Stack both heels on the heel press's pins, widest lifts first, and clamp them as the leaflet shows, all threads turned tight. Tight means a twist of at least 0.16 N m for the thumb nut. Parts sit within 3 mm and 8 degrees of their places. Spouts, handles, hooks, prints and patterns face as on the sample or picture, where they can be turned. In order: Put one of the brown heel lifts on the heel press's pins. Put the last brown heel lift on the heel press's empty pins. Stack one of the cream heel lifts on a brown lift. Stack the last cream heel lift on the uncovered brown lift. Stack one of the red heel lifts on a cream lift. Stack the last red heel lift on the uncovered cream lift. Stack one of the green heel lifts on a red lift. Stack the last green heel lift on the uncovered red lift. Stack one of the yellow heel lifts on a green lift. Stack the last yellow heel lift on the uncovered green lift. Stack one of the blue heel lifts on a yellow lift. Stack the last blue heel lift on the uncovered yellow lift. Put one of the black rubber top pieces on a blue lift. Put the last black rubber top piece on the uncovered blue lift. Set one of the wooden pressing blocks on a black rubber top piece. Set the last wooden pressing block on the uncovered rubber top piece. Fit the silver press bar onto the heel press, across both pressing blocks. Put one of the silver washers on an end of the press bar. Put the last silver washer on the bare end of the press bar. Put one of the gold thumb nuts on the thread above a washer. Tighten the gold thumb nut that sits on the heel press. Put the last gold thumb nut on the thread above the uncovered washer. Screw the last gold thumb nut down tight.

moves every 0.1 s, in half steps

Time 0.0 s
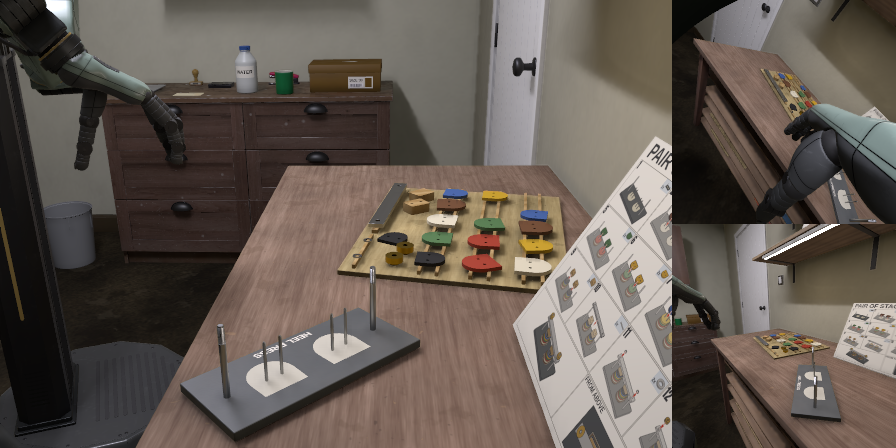C521 R422565494500600500595500532115t519487648i527625649m505626650r484626645e375538557

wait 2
Ri501500500m501500500r500488501
Ri502500500m502500500r500451492
Ri503500500m502500500r502430465
Rm502500500r503440438
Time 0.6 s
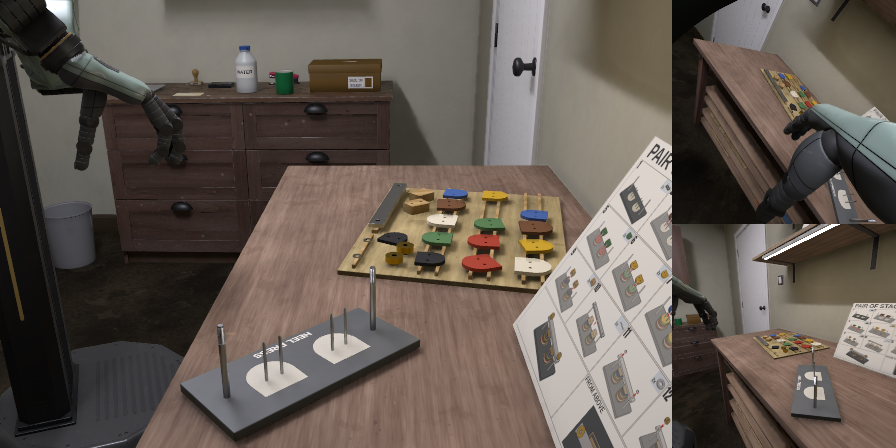C521 R422565494500600500595500532115t519487648i529625649m507626650r483577636e375538557

Rr504472444
Rr501494469
hold
Ri500499500
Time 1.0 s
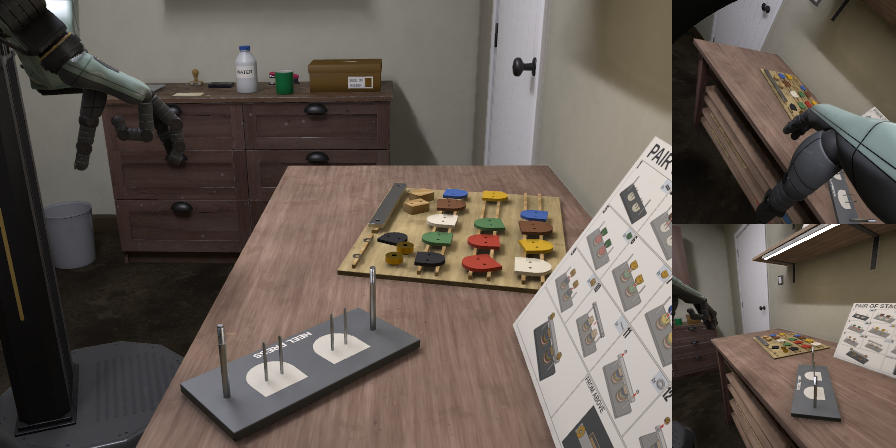C521 R422565494500600500595500532115t519487647i530625649m508626650r487548581e375538557

R500498500500502500500t500504501i500494501m500496500
R502494501500508500500t500507501i500491501m500493500
R502490504500514500500t500510501i500489500m500490500
R503486508500518500500t500510500i500489500m500489500
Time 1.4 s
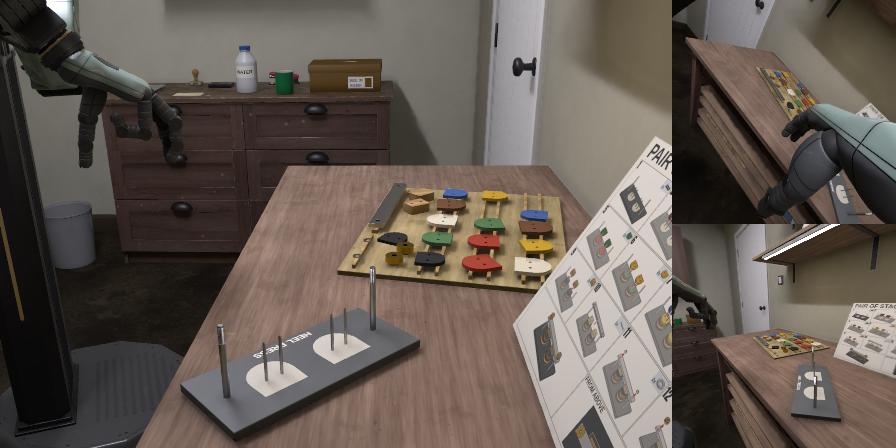C521 R422564494500600500597500526104t520494649i530615650m508619650r486548580e375539558

R510482516500524500500t500510500i500490500m500489500
R519480527500530500500t500510500i500490500m500489500
R527478539500530500500t500511500i500490500m500489500
R535480552500528500500t500511500i501496500m500490500
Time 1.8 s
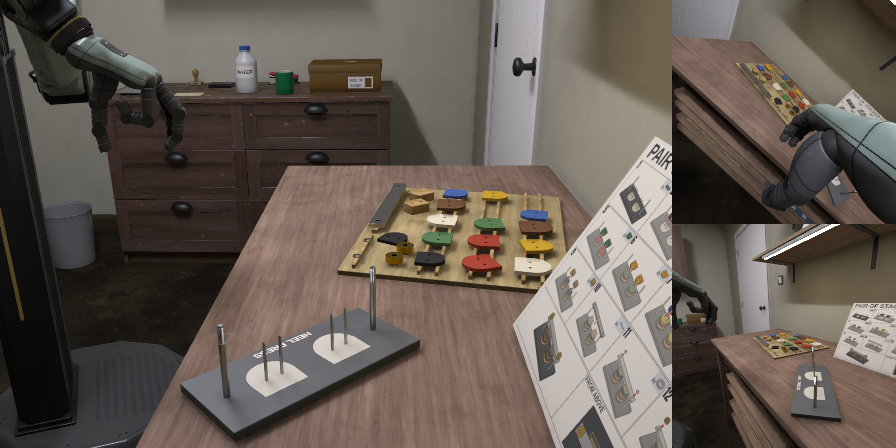C521 R426559500500600500600500505077t520507649i530602650m508605650r486548580e375544565

R543482564500524500500t500504500i501496500m500495500
R552482577500520500500t500503500i500498500m500497500
R555484583500518500500t500502500r500500499
R557488584501516498500t500510499i499495499m500495499r500500497
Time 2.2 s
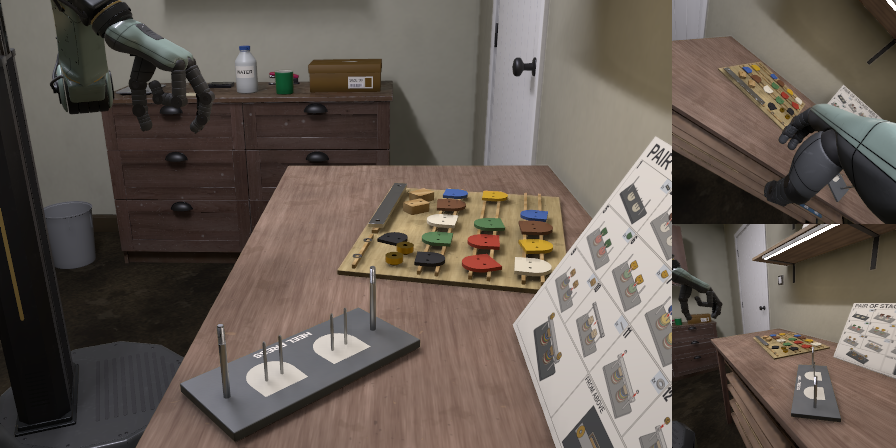C521 R437555516500600499599500488067t520513649i531598650m508599650r486548580e379551577

R558490585501518498500t500501500i500499500m500499500r500500499
R558492585500518500500i500501500r500500501
R558494585500520500500
R557496584501524498500r500500501
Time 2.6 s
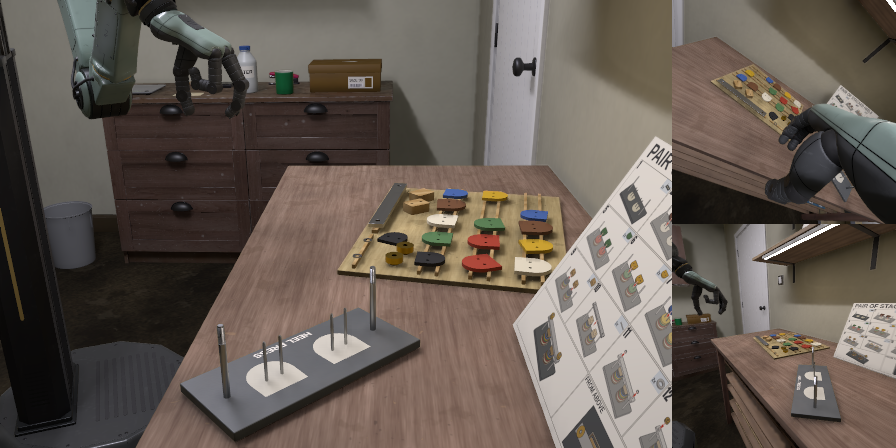C521 R449553535500600499596500473064t520515649i530598650m508598650r486548580e383555589

R555498583501526498500
R555502580500526500500
R549508572500524500500
R539516558501520498500
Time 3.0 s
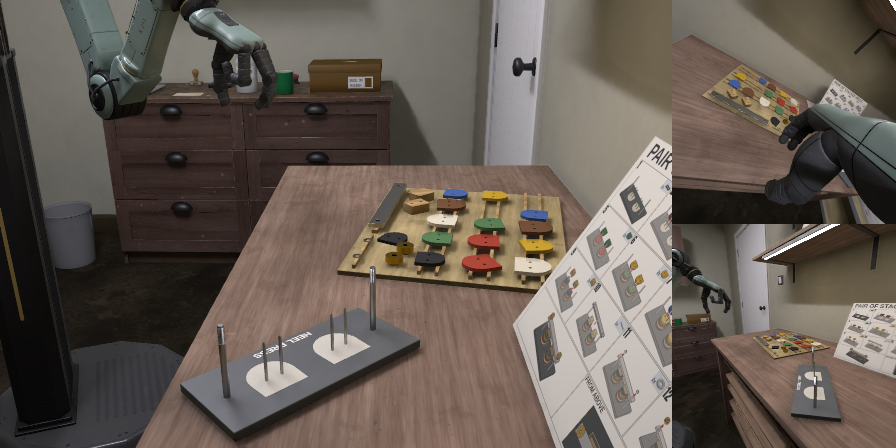C521 R461554553500600499589500454064t520514649i530598650m508598650r486548580e386558601

R525518538501514498500
R513518519
R505514507500502500500
R502508501
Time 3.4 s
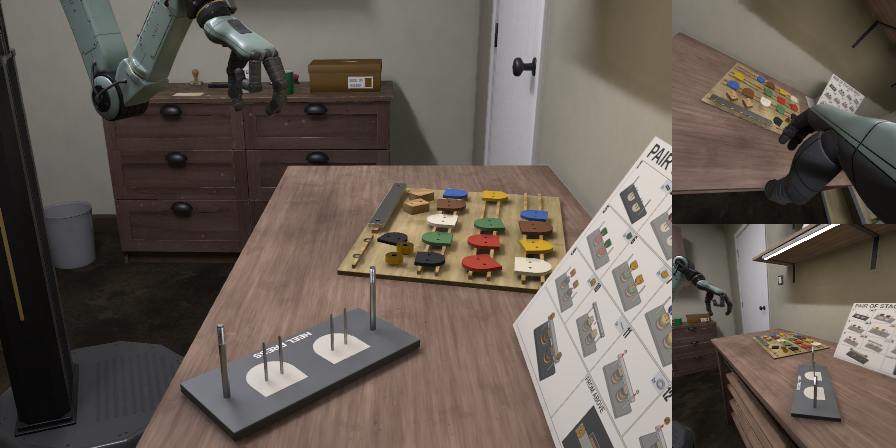C521 R465557558500600500586500448064t520514649i530598650m508598650r486548580e385559606

hold
hold
R500500500
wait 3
B500500497
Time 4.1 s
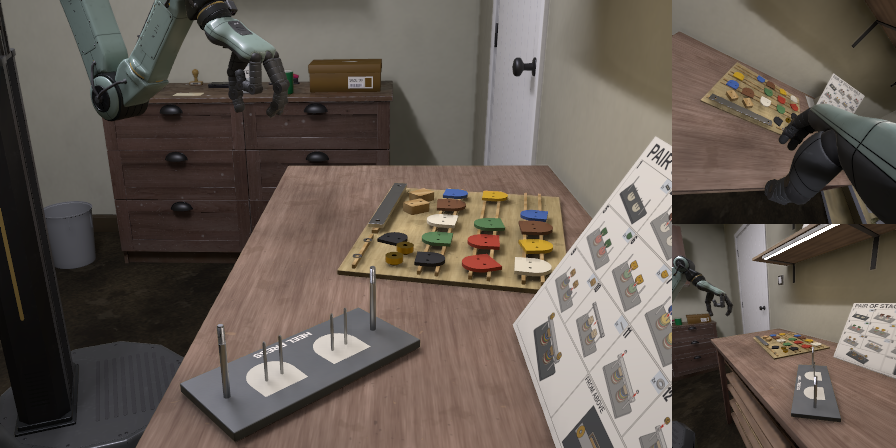C521 R465558558500600500585500448064t520514649i530598650m508598650r486548580e385559606

B500500492
B500500487
B500500482
B500500477
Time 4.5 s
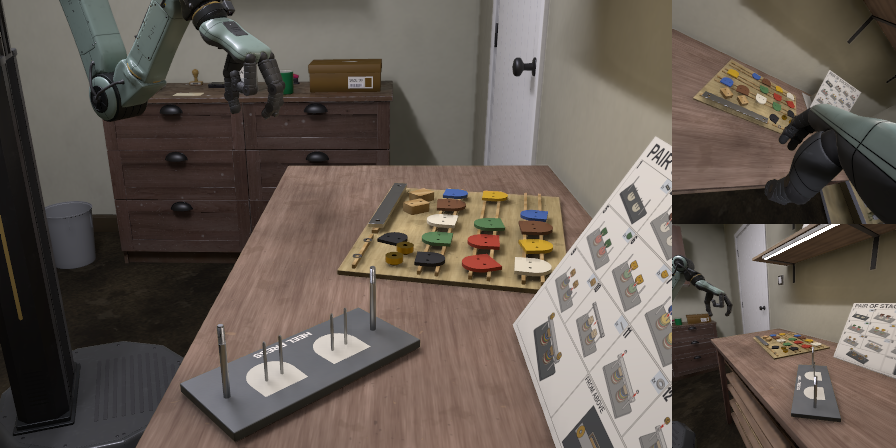C521 R463558554500600500583500445064t520514649i530598650m508598650r486548580e385559604

B500500472
B500500467
R498500499 B500500463
B500500459
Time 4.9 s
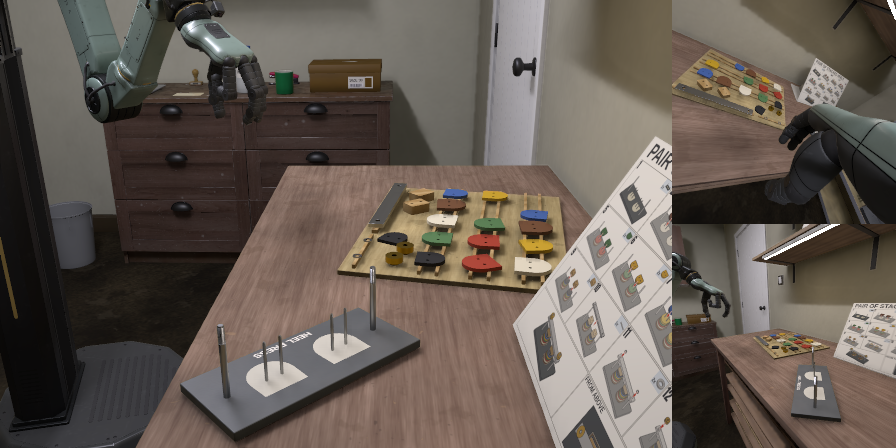C521 R456558542500600500578500437064t520514649i530598650m508598650r486548580e383559600

B500500455
B500500451
B500500448
B500500445
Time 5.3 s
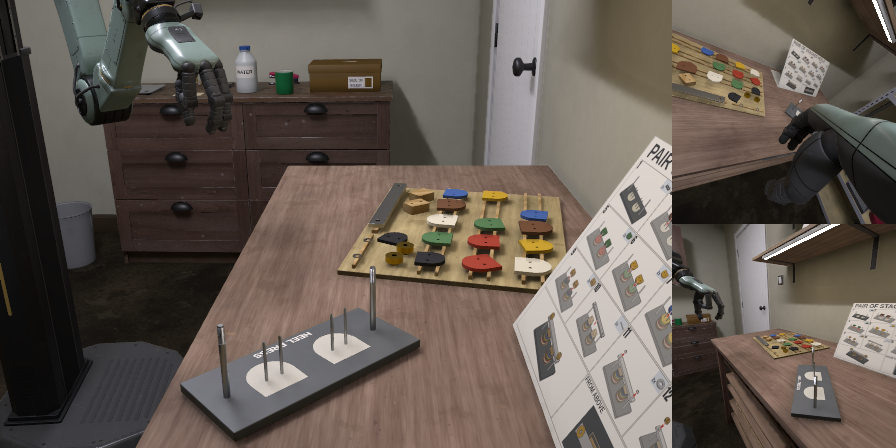C521 R443558525500600500567500426064t520514649i530598650m508598650r486548580e380559593

B500500442
R500500500500502500500 B500500439
B500500437
B500500435
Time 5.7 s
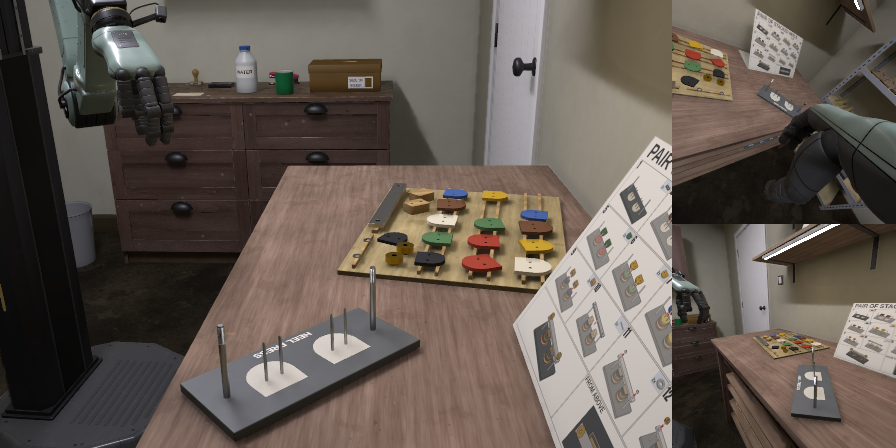C521 R424558507500600500551500414064t520514649i530598650m508598650r486548580e375559586

B500500434
B500500433
R497500500 B500500432
B500500431
